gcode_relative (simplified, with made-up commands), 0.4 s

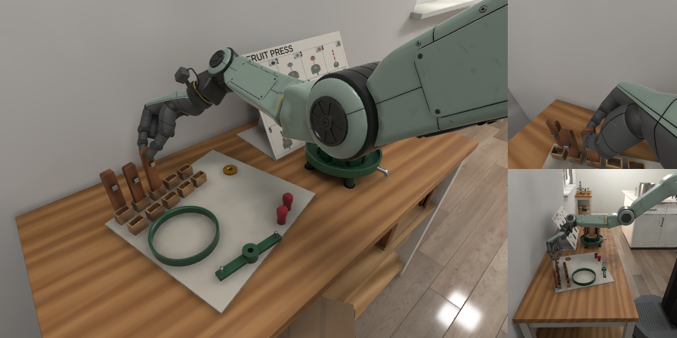R 812 71 149, -11 63 -77, 99 15 -2, 0, tips 19 44 148, 22 69 149, 8 54 76, -14 51 68. Base. Camera 231 245 518, 60 -51 -61, -66 -75 -1

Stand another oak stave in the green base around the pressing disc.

G91 G1 X-6.8 Y-14.7 Z49.3 A-0.1 B-0.2 C-4.6 S0.4
